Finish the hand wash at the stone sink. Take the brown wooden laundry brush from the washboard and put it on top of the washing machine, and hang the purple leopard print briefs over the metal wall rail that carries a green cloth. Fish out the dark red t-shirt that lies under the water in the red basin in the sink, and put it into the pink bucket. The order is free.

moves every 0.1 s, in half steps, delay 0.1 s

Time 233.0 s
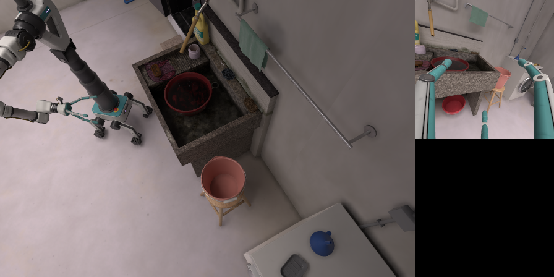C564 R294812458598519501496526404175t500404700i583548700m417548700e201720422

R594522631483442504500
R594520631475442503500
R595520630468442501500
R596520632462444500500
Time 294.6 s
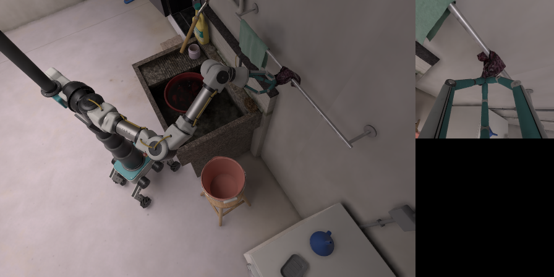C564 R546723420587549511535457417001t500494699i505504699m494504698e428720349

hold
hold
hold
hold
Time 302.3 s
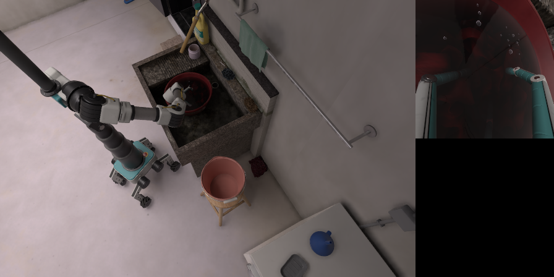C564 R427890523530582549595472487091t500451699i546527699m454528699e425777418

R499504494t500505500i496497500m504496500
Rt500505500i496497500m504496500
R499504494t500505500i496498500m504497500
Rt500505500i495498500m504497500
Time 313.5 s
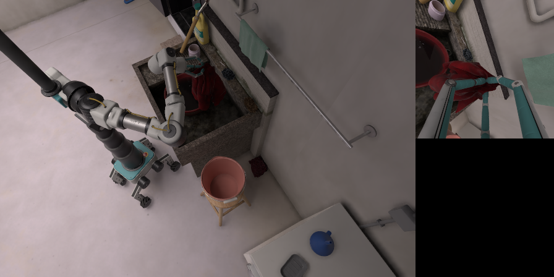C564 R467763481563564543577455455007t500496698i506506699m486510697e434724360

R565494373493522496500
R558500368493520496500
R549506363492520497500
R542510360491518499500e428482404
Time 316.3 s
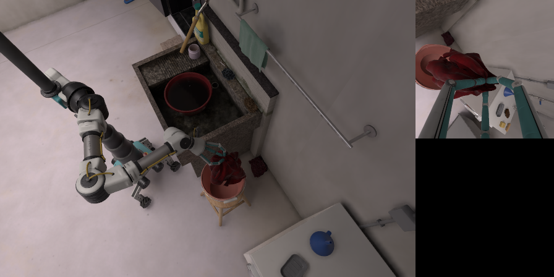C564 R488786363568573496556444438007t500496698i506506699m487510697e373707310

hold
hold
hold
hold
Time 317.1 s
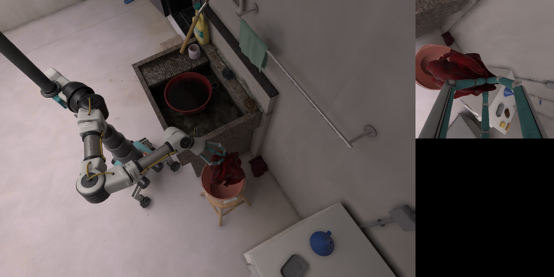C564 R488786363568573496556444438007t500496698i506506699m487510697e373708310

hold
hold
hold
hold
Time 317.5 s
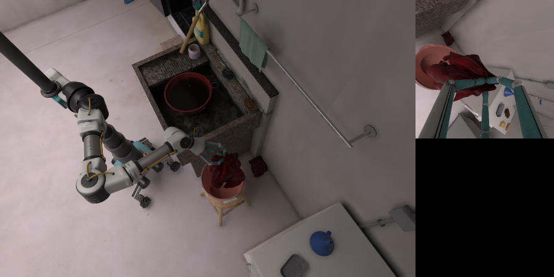C564 R488786363568573496556444438007t500496698i506506699m487510697e373708310

hold
hold
hold
hold
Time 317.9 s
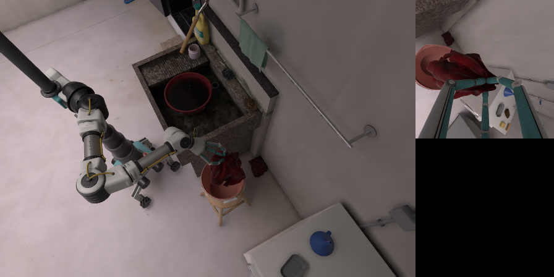C564 R488786363568573496556444438007t500496698i506506699m487510697e373708310

hold
hold
hold
hold
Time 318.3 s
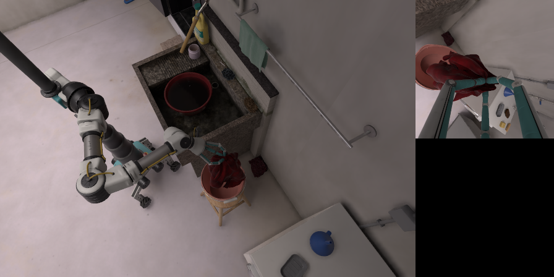C564 R488786363568573496556444438007t500496698i506506699m487510697e373708310

hold
hold
hold
hold
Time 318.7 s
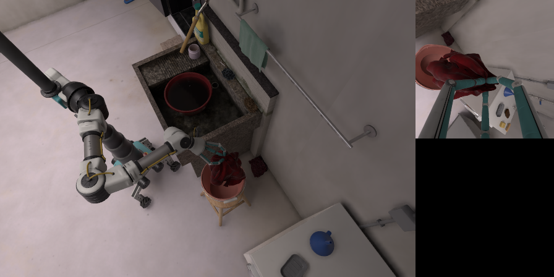C564 R488786363568573496556444438007t500496698i506506699m487510697e373708310

hold
hold
hold
hold
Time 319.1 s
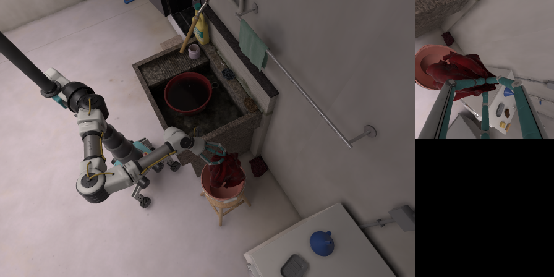C564 R488786363568573496556444438007t500496698i506506699m487510697e373708310

hold
hold
hold
hold
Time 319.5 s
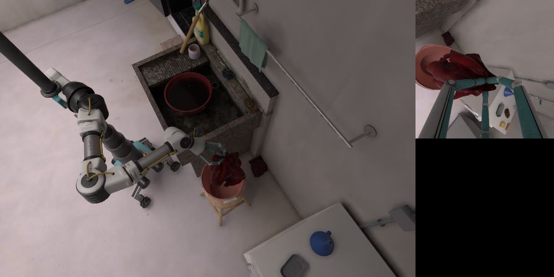C564 R488786363568573496556444438007t500496698i506506699m487510697e373708310

hold
hold
hold
hold
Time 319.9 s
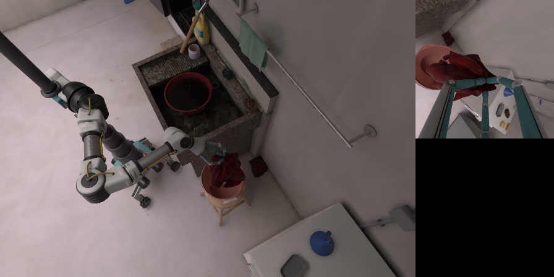C564 R488786363568573496556444438007t500496698i506506699m487510697e373708310

hold
hold
hold
hold
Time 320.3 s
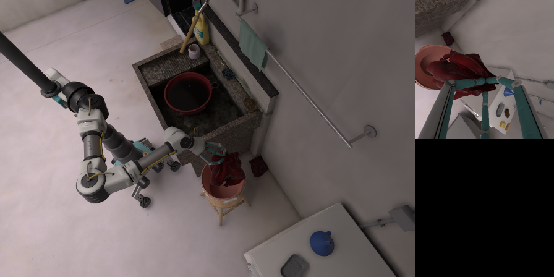C564 R488786363568573496556444438007t500496698i506506699m487510697e373708310

R494512506499500502500
R492530509500502504500
R487558513501504510500
R486578517500506514500
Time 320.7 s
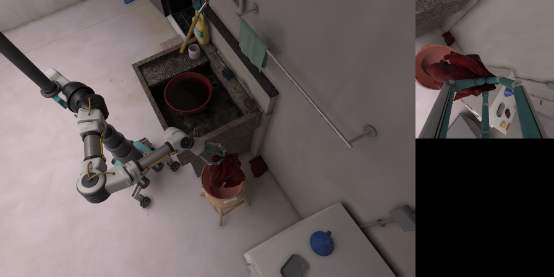C564 R487790364567574496556445438007t500496698i506506699m487510697e376708310

R486596515501506517500e554520516
R487606513501506517500e559526519
R493612507501506517500e563530524
R496614502500506514500e567528529
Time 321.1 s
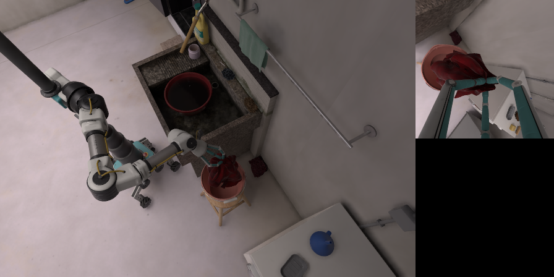C564 R485806365560580494559451436007t500496698i506506699m487510697e384711313

R500616500500506514500e567530529
R501616498500506514500e568528531
R502616497501506513500e572530539
R502618497501506513500e573530542
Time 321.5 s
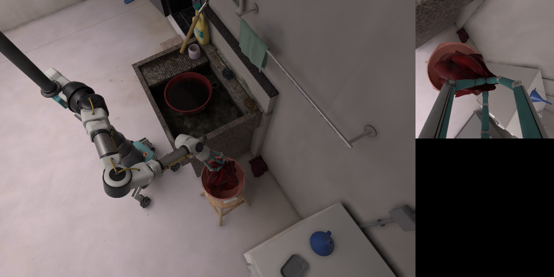C564 R485826365553585493561456434007t500496698i506506699m487510697e395716318

R502618497501506513500e574532547
R503614495502506511500
R503614495501506510500
R505612496501506510500
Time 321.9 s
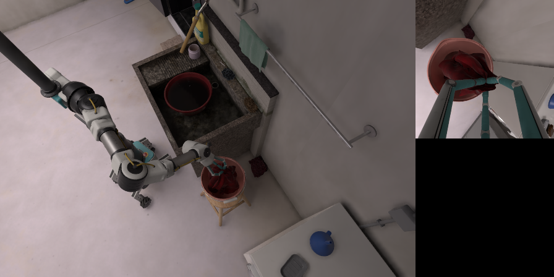C564 R486846364547588492561461431007t500496698i506507699m487510697e406721325

R505610496502504508500
R505610496502504508500
R505610496500504507500
R505610496500506507500
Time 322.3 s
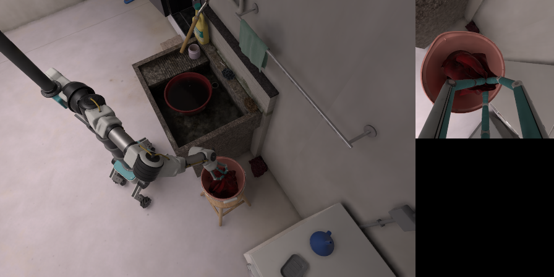C564 R487866363542590492562465429007t500496697i506507699m487510697e419726338

R505612496501506506500
R505612496503506507500e559578601
R502612497503506507500e540592590
R502610497500504507500e519608571
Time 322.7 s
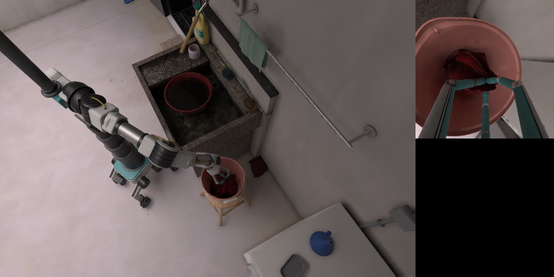C564 R489885363538592492561468427007t500496697i506507699m487510697e429736353

R499606497501504506500e499616549
R499594497501504506500
R498574496
R498552496502504501500
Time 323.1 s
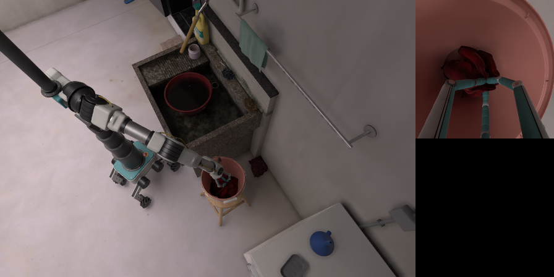C564 R490903362534594491561471426007t500496697i506507699m487510697e429754360

R496528500
hold
hold
hold
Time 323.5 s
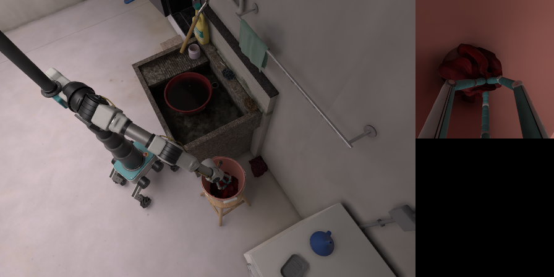C564 R490909361533594491560472425007t500496697i506507699m487510697e426759360

hold
hold
hold
R490492505
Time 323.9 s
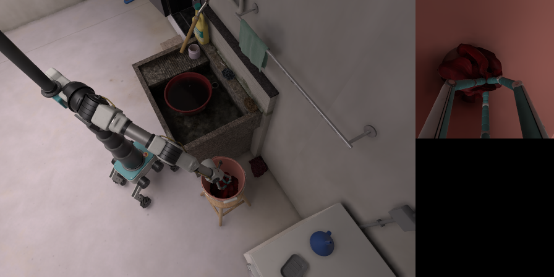C564 R490908361533594491560472425007t500496697i506507699m487510697e426759360

R490490505
hold
hold
hold
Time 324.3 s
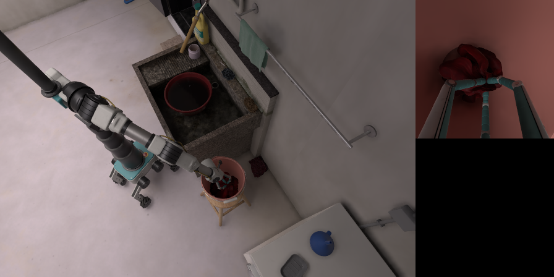C564 R490908361533594491560472425007t500496697i506507699m487510697e427758360

R492492505
R492490505t500524488i464476477m531479484
R492488505t500487500i500497496m500497498
R494488506t500454503i538518501m468516502
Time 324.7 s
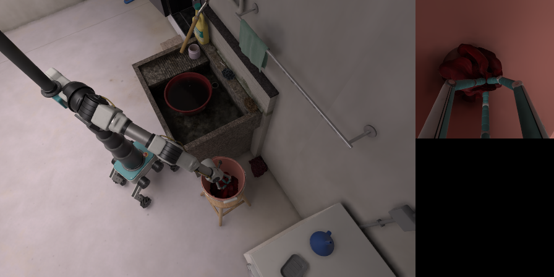C564 R490908361533594491560472425007t500495697i506506699m487510697e427758360

R493488507t500449503i548526500m460522502
R491488506t500459500i543525500m464521501
R492488505t500484499i516510499m487508500
R492488505t500496500i502502500m498501500
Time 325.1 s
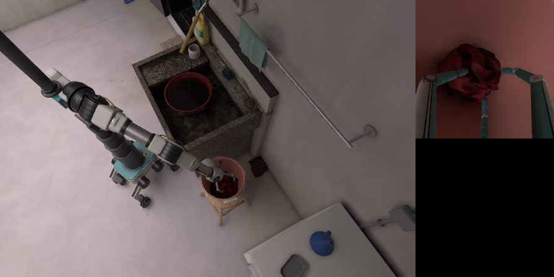C564 R490907361533594491560472425111t500439699i555531699m446531699e427757360

R492488505m502499500
R492486505t500505500i494497500m505497500
R492484505t500511500i487493500m512493500
R492476505t500513500i485491500m515492500
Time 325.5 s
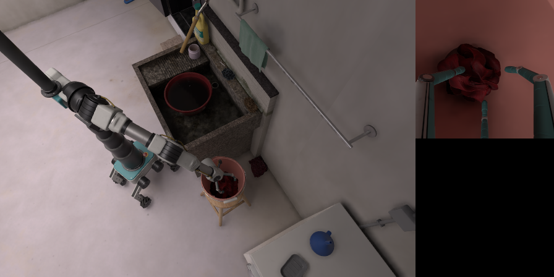C564 R490906361533594491560472425104t500442700i551529699m449529700e428756360

R491460506t500510499
R488438507t500509499i493496499m507496499
R487422506t500507499i495497499m505497499
R484412506t500505500
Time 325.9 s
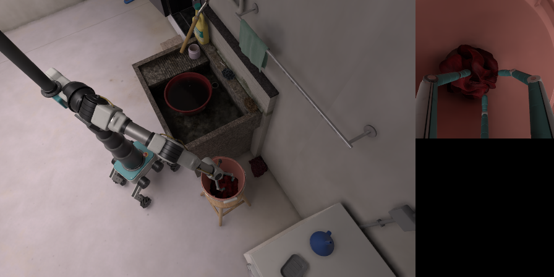C564 R490900362534594491560472425072t500457699i536521699m463521699e429748358

R483410504t500497501i504502501m497502501
R483410504t500490501i510506501m491505501
R483412504500502500500t500485501i513508501m487508501
R485412505501504498500t500485500i514508500m486508500
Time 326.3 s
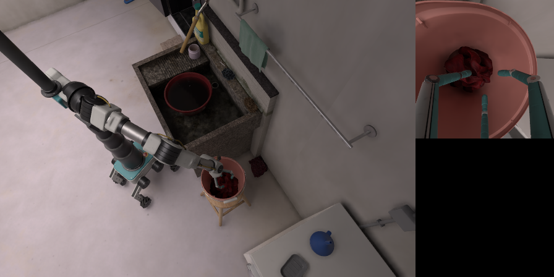C564 R489886362534594491559472425084t500451700i542524700m459524700e428736350

R488408504505508496500i509505500
R489404502506510494500
R490386501511518490500
R497370505516528486500e443436430
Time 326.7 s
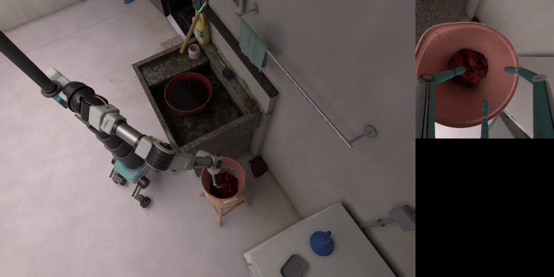C564 R488872362536593492555472422109t500439700i553530700m447530700e422725341

R520360513522540483500
R550366525530548483500
R588392540533550485500
R619420552537548490500
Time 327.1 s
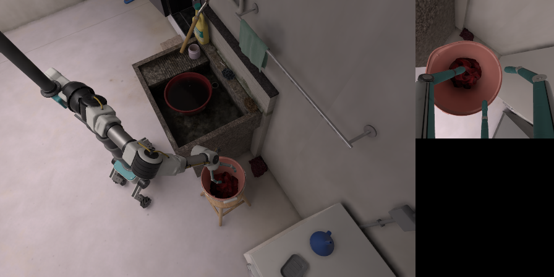C564 R493850365542590495535479409109t500439700i553531700m447531700e413717332

R639450560538544493500
R649468564537542495500
R652478566537540495500
R649480567534538495500
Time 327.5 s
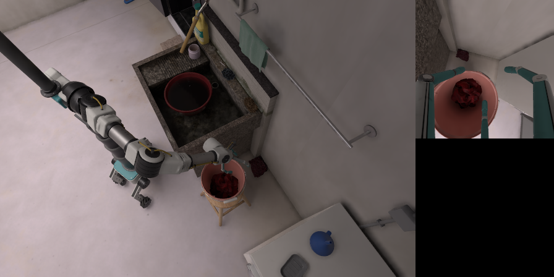C564 R515842374545589502509498400109t500439700i553531700m447531700e421723340

R638482562531534496500
R619482555527530496500
R589486543522522495500
R561488532517516496500
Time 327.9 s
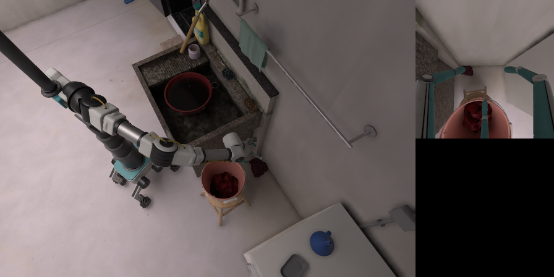C564 R538840384547588509490515402109t500439700i553531700m447531700e430732353

R533490519509510496500
hold
hold
hold
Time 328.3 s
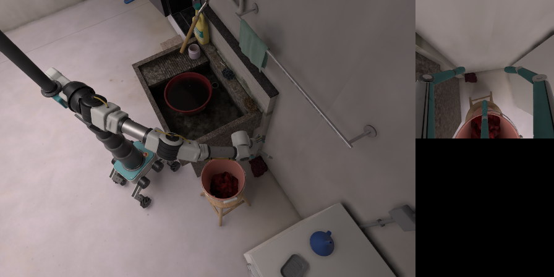C564 R545839387548587511485521403109t500439700i553531700m447531700e432734357

hold
hold
hold
hold
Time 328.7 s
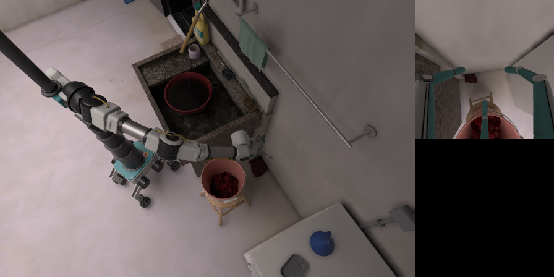C564 R545839387549587511485521403109t500439700i553531700m447531700e432734357

R494496498
hold
R494496498
hold
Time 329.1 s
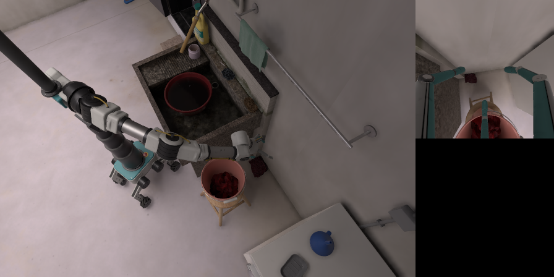C564 R545839387549587511485521403109t500439700i553531700m447531700e432734357

hold
R480490516498494499500t500505500i496498500m504498500
R465486532498488496500t500510500i491495500m509495500
R442478558496478495500t500512500i490494500m510494500
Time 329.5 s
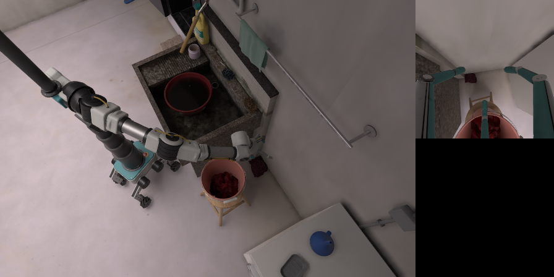C564 R544839388549587511486521403103t500443700i550529700m450529700e431733356

R423472576494472494500t500512500i490494500m510494500
R405466596492464495500t500512500i490494500m510494500
R393464608490458494500t500511500i490494500m510494500
R386464615490456494500t500510498i487493498m513493498
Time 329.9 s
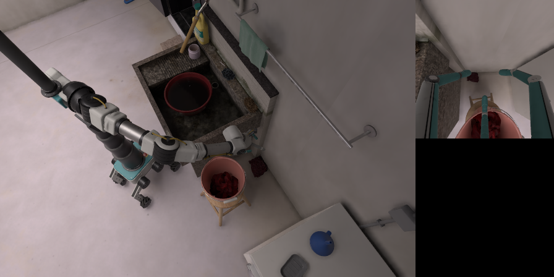C564 R533835400550585516503517402071t500459700i537521700m463521700e428728349

R384466618488454492500t500501500i499499500m501499500
R384468618488454492500t500499500i501500500m499500500
R386470619488452492500i502501501m498501501
R386474619490452494500
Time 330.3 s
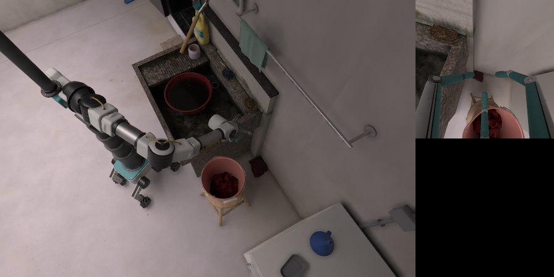C564 R515830420549584523528510405061t500463699i532518699m468518699e425725345

R386476619490452494500
R386478619490452494500
R386478619489452491500
R386480619489454491500
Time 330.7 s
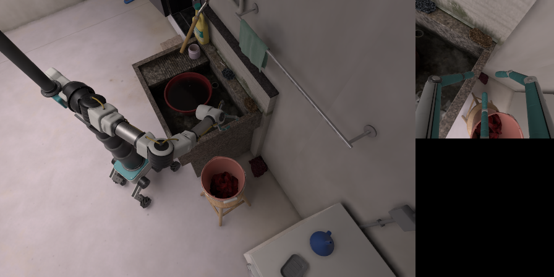C564 R497827440545584531553503415060t500464699i532518700m469518700e427726347

R386482619489454491500
R386484619488454492500
R387486618488452492500e533512556
R388486620488452492500e536508566
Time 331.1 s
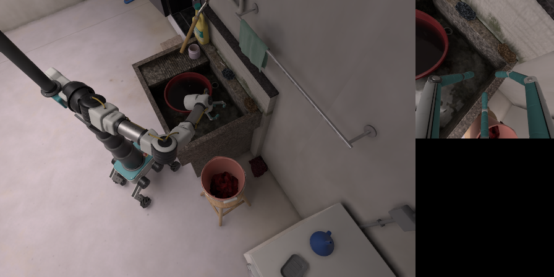C564 R479824459540584537573494432060t500464699i532518700m469518700e431729354

R388486620491452492500
R388490620489452491500
R389492619488454492500
R388494620488454492500
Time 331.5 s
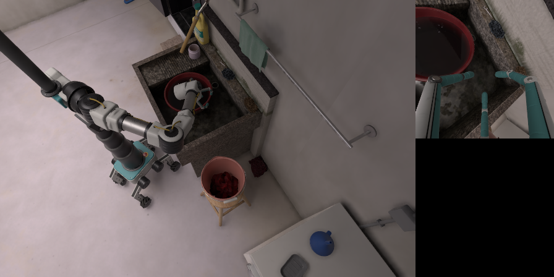C564 R460823479534584541588487455060t500464699i531518700m469518700e437730368

R391496618490454494500
R398498608491458492500e524510601
R409498594493464493500
R429498574494472494500
